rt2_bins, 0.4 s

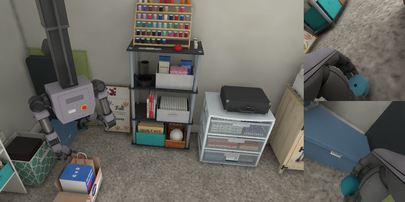R 364 -140 214, 5 2 -100, 87 49 5, 37, tips 15 19 124, 23 71 125, 5 72 126, -13 67 121, -32 66 110. L 149 37 21, 0 0 -100, 21 98 0, 40, tips 15 -17 124, 23 -72 125, 5 -73 125, -12 -43 56, -28 -40 51. Base. Camera -1412 301 1679, 68 -49 -55, -58 -82 1

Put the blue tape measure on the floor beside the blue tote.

0 128 127 128 128 128 128 196 128 128 128 128 128 128 128 128 128 128 128 128 128 128 128 128 128 125 128 128 128 139 127 139 130 128 122 129 128 122 130 128 128 128 128 128 128 128 128 128
